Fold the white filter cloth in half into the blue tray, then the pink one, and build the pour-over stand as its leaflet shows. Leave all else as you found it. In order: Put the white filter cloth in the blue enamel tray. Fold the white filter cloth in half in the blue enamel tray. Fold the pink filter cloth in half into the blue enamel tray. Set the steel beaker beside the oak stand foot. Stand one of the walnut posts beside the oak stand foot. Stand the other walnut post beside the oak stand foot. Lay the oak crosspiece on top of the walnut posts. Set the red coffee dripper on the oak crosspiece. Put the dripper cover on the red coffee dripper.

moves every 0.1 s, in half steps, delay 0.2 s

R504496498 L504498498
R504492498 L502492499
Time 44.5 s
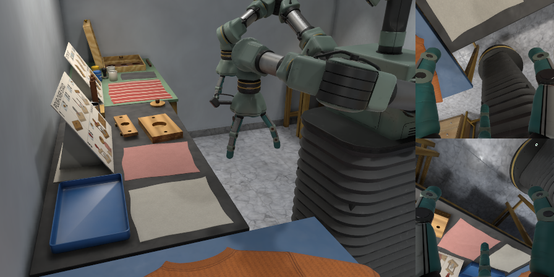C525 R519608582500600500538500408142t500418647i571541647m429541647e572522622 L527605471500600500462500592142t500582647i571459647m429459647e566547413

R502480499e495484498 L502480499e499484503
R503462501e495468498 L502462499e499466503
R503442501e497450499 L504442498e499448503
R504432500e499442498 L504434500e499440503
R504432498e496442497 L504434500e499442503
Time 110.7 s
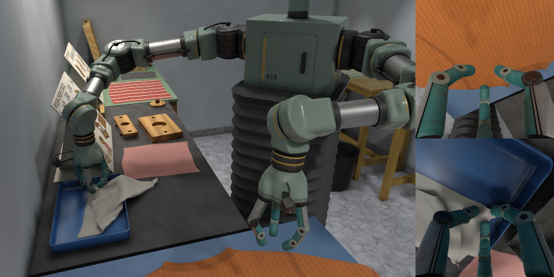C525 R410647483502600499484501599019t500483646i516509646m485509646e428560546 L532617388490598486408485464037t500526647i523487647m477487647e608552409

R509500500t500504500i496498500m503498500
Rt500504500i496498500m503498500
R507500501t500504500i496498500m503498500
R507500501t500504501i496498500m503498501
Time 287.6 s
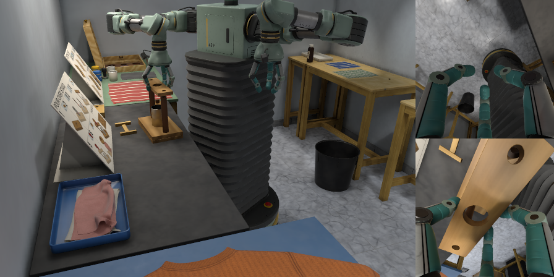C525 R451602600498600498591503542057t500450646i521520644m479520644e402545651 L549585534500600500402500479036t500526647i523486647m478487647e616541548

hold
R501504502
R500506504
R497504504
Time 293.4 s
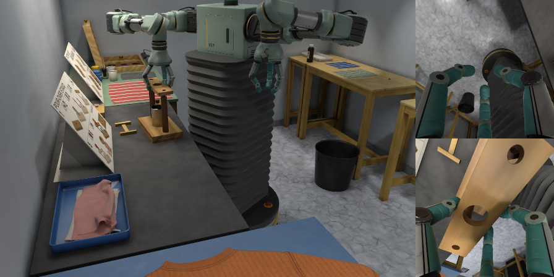C525 R452602601498600498591502541057t500450646i521520644m479520644e402545651 L549585534500600500402500479036t500526647i523486647m478487647e616541548

R499468503
R499444503
R496452500500500500500
R496482500
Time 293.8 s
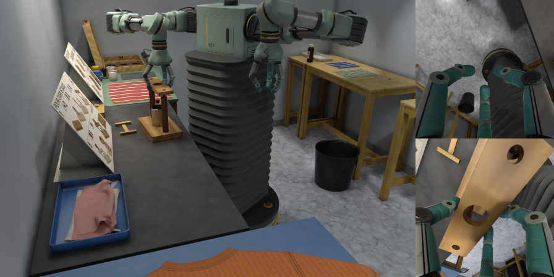C525 R452599601499600498591502541057t500450646i521520644m479520644e402543651 L549585534500600500402500479036t500526647i523486647m478487647e616541548

R496506502502500499500
hold
hold
R499498503
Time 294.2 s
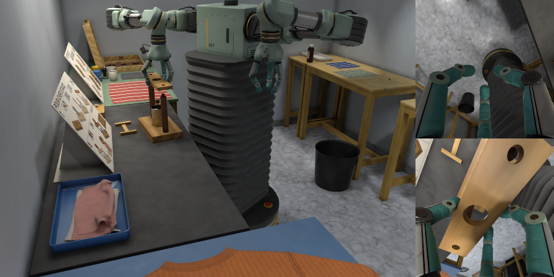C525 R451597601499600499591502541057t500450646i521520644m479520644e402542651 L549585534500600500402500479036t500526647i523486647m478487647e616541548

hold
hold
hold
hold
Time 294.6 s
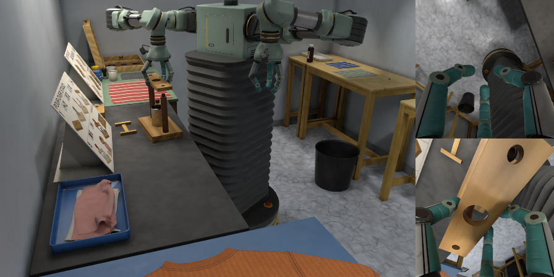C525 R451597601499600499591501541057t500450646i521520644m479520644e402542651 L549585534500600500402500479036t500526647i523486647m478487647e616541548

R501502502501502502500
R501508502502502504500
R501512502
R502512504502502504500
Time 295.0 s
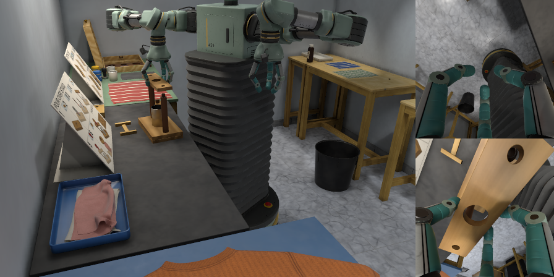C525 R451598601498600499591502541057t500450646i521520644m479520644e403542651 L549585534500600500402500479036t500526647i523486647m478487647e616541548

R501512502
R502512504
R499512503
R500512504
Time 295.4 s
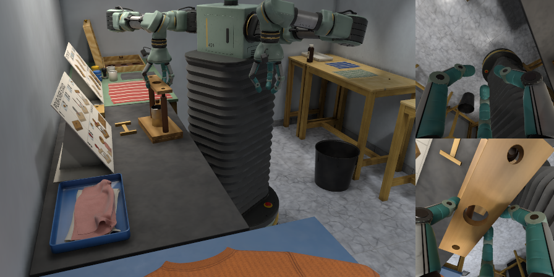C525 R451601600497600500592503540057t500450646i521520644m479520644e403543650 L549585534500600500402500479036t500526647i523486647m478487647e616541548

R499512503
R500512504
R501514502
R500518504
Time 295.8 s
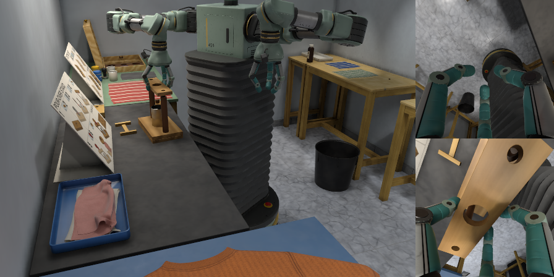C525 R451602600497600500592503540057t500450646i522520644m479520643e403544650 L549585534500600500402500479036t500526647i523486647m478487647e616541548

R499496503
hold
hold
hold
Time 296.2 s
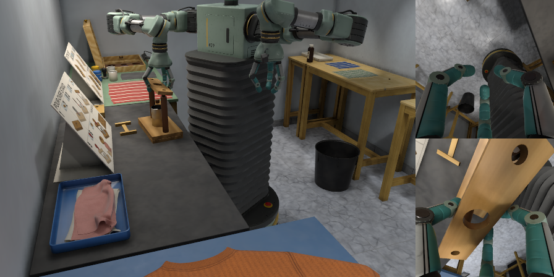C525 R451603600497600500592503540054t500453646i521520644m480520643e403545650 L549585534500600500402500479036t500526647i523486647m478487647e616541548

hold
hold
R502498504
R501504502
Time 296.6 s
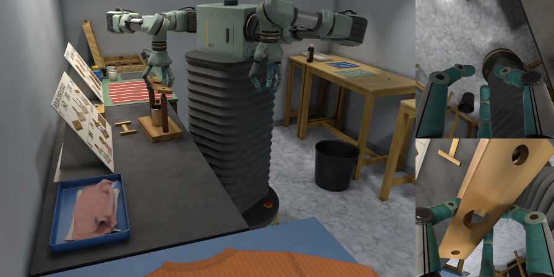C525 R451602601497600500592503540054t500453646i521520644m480520643e403544650 L549585534500600500402500479036t500526647i523486647m478487647e616541548

R501508502
R499512503
R500510504
hold
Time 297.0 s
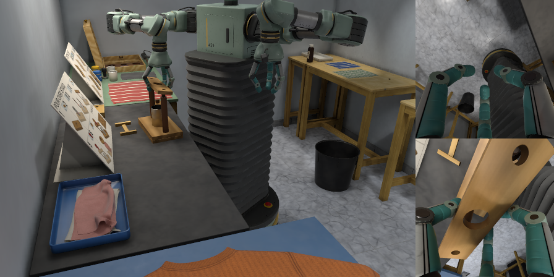C525 R451604600497600500592503540054t500453646i521520644m480520643e403545650 L549585534500600500402500479036t500526647i523486647m478487647e616541548

Rt500516497i494490497m506489497
hold
hold
Rt500514498i494490497m506490497
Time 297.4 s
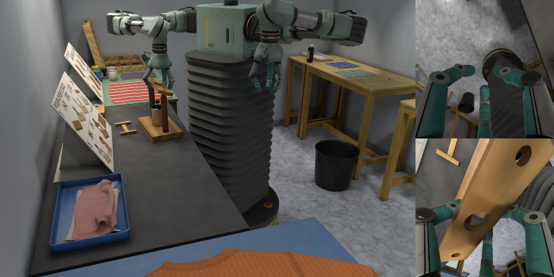C525 R451605601497600500592503540049t500459645i521519644m480519644e403546650 L549585534500600500402500479036t500526647i523486647m478487647e616541548

Rt500508500i500493500m500493500
R499498503t500494502i516502503m484502503
Rt500482502i529510503m471510503
Rt500481501i529513501m469511501
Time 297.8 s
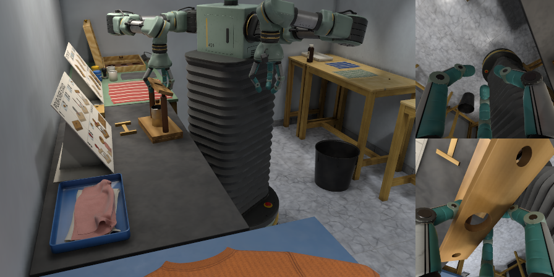C525 R451605601497600500592503540054t500457646i524520645m477520645e403546650 L549585534500600500402500479036t500526647i523486647m478487647e616541548

Rt500486500i521510499m478510499
Rt500495500i509504499m491504499
Rt500499500i503500500
Ri500499500
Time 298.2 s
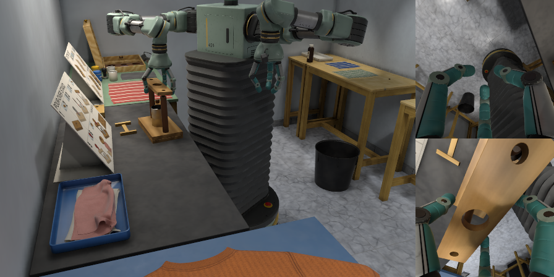C525 R451605601497600500592503540107t500439647i553531647m447531647e403546650 L549585534500600500402500479036t500526647i523486647m478487647e616541548

hold
hold
hold
hold
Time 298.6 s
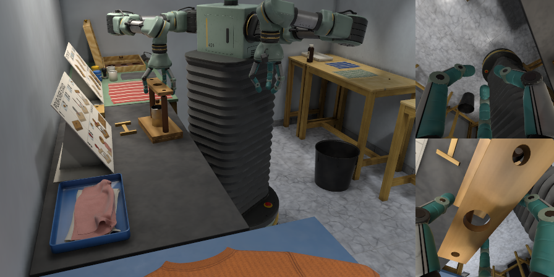C525 R451605601497600500592503540107t500439647i553531647m447531647e403546650 L549585534500600500402500479036t500526647i523486647m478487647e616541548

R501488502
R499480503498500496500
R498472501500500496500
R496472502499500494500
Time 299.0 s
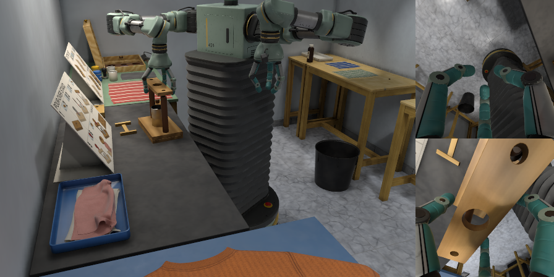C525 R451604600497600500592503540107t500439647i553530647m447531647e403545650 L549585534500600500402500479036t500526647i523486647m478487647e616541548

R499480503
hold
hold
R501496502
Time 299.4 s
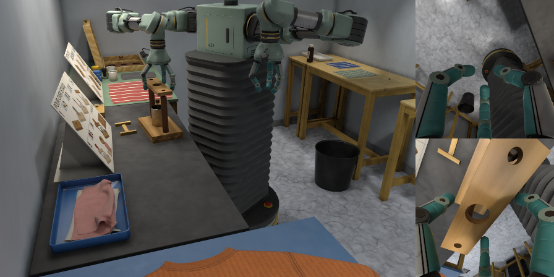C525 R451601600500600500592500540107t500439647i553530647m447531647e402544651 L549585534500600500402500479036t500526647i523486647m478487647e616541548

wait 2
Rt500505500i496498500m504498500
hold
Ri496498500m504498500
Ri496498500m504497500
Ri496498500m504497500
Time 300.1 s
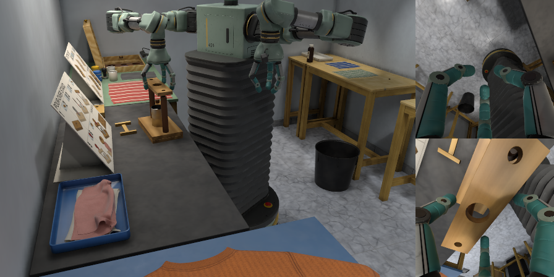C525 R451600600500600500592500540099t500443647i550529647m450529647e402544651 L549585534500600500402500479036t500526647i523486647m478487647e616541548

Rt500502500i496498500m504497500
Rt500503500i496497500m504498500
Rt500503500i496497500m505498500
Rt500503500i496497500m505498500
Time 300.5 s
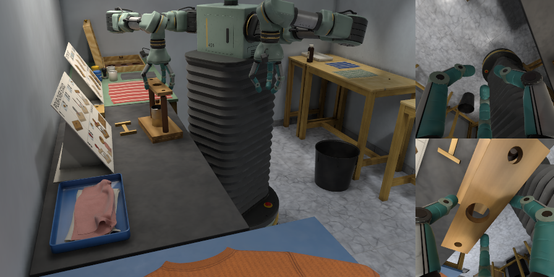C525 R451600600500600500592500540090t500445647i545526647m455526647e402544651 L549585534500600500402500479036t500526647i523486647m478487647e616541548

Rt500503500i496498500m504498500
Rt500503500i496498500m504497500
Rt500504500i496498500m504497500
Rt500500499i496497500m504497500
Ri500499500m504497500
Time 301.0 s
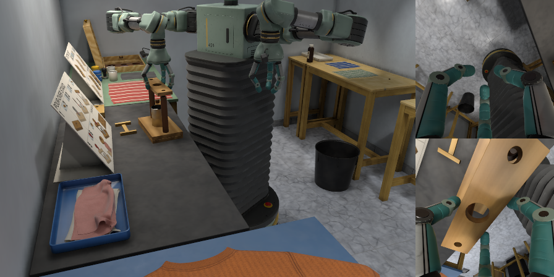C525 R451600600500600500592500540079t500449647i540523647m460523647e402544651 L549585534500600500402500479036t500526647i523486647m478487647e616541548

Ri501500500m504497500
Rt500504500i496498499
Rt500510500i489494498m508495498
Rt500515499i483490496m514491496
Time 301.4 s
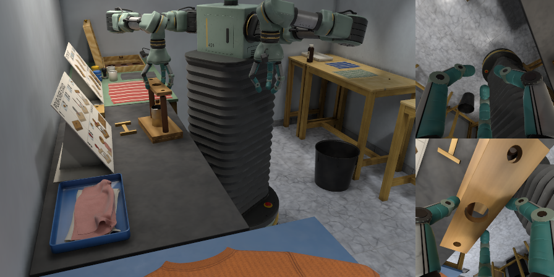C525 R451600600500600500592500540077t500448646i539522647m464521647e402544651 L549585534500600500402500479036t500526647i523486647m478487647e616541548

Rt500516498i486490496m515490495
Rt500519497i489488497m513488496
Rt500518497i494488498m507488497
Ri497488498m503488498
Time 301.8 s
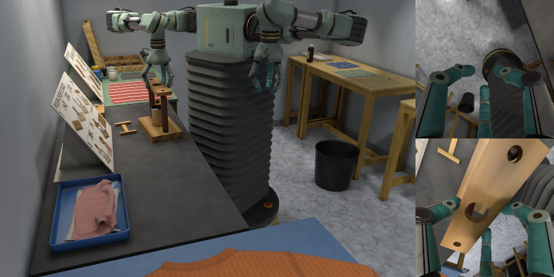C525 R451601600500600500592500540062t500450647i527520645m474520644e402544651 L549585534500600500402500479036t500526647i523486647m478487647e616541548

Ri498487498m502487498
hold
Ri498487498m501486498
R498494505i491491497m509491497
R497492508500498500500
R498490513
R497492515
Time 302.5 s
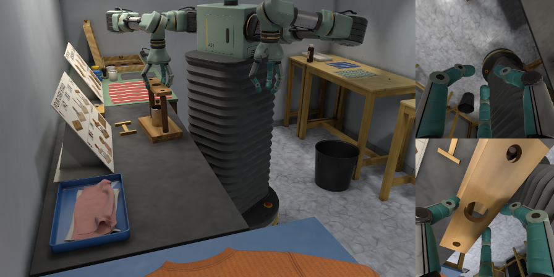C525 R451600600500600500592500540062t500449646i526520645m474520645e402544651 L549585534500600500402500479036t500526647i523486647m478487647e616541548

R498494513499498498500
hold
Rt500518498m506489497
hold
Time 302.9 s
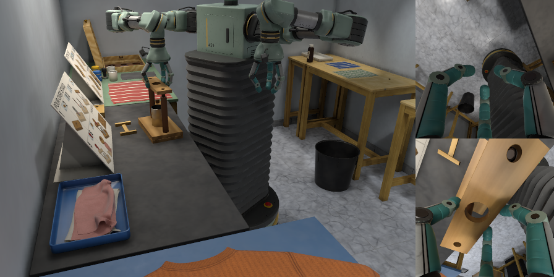C525 R450599602500600500591500541060t500450646i525520645m476520645e401543653 L549585534500600500402500479036t500526647i523486647m478487647e616541548

hold
R501500502
R501504502501500502500i494489497m505489497
R501508502
R501510502
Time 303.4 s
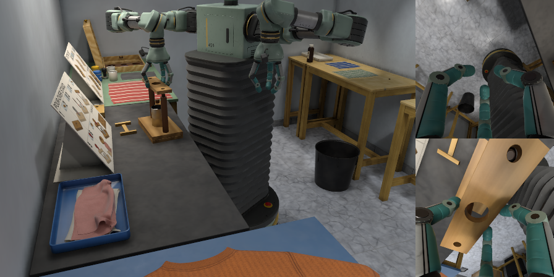C525 R450600602500600500591500542060t500450646i525520645m476520645e401544653 L549585534500600500402500479036t500526647i523486647m478487647e616541548

R499512503
R499512503
R499512503
R500512504
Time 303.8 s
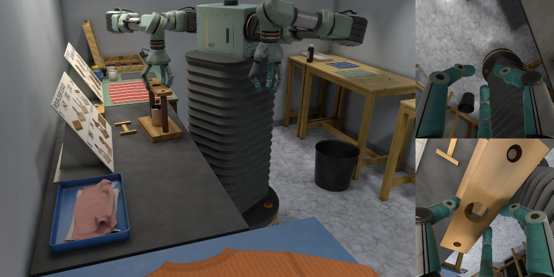C525 R450602602500600500591500542060t500450647i525520645m476520645e402545652 L549585534500600500402500479036t500526647i523486647m478487647e616541548

R500510504
hold
R499502503
hold
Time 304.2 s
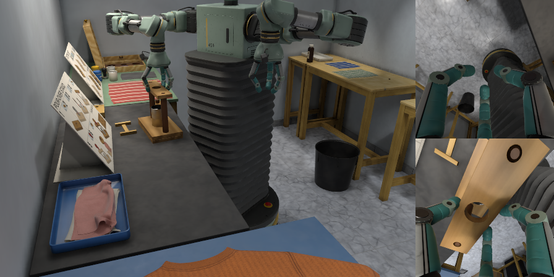C525 R450604602500600500591500542060t500450646i525520645m476520645e402546652 L549585534500600500402500479036t500526647i523486647m478487647e616541548

hold
R499498503i495488497m505488497
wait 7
Rt500514498i496491498m503491498
Rt500505500i499497500m501497500
Rt500499500i501500500m499500500
Rt500498500i502501500m498501500
Rt500497500i503501500m497501500
Rt500497500i504502500m496502500
Rt500489500i520508501m480508501
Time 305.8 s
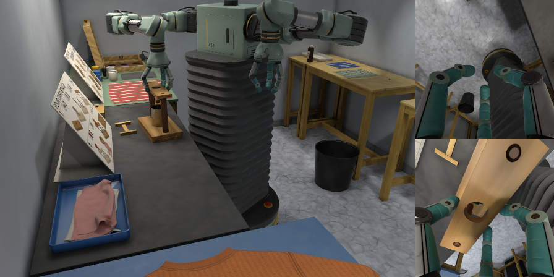C525 R450604602500600500591500542064t500446647i526521645m475521645e402546652 L549585534500600500402500479036t500526647i523486647m478487647e616541548

Rt500487500i524510502m476510502
Rt500492500i520507501m480507501
Rt500499500m489503500
Rt500504500
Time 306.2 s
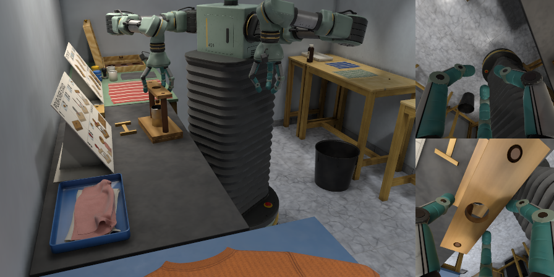C525 R450604602500600500591500542100t500435647i546529647m455529647e402546652 L549585534500600500402500479036t500526647i523486647m478487647e616541548

Rt500505500
Ri501500500
Ri501500500
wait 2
R499468503t500505500i496498500m504497500
